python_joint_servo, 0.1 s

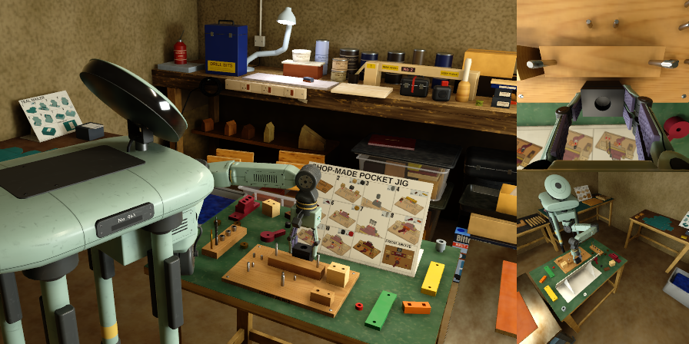R joints -45 100 81 110 77 95 99, 675 -88 899, 0 0 -100, -25 97 0, 59. Torso joints 618. Base. Camera -436 -889 1691, 69 62 -36, 68 -74 2
arm.servo_j([-0.788, 1.751, 1.411, 1.923, 1.346, 1.658, 1.730])
arm.gripper.move(0.059)
torso.move(0.618)
base.move(0.000, 0.000, 0.000)

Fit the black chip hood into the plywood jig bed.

arm.servo_j([-0.790, 1.749, 1.413, 1.925, 1.347, 1.656, 1.729])
arm.gripper.move(0.050)
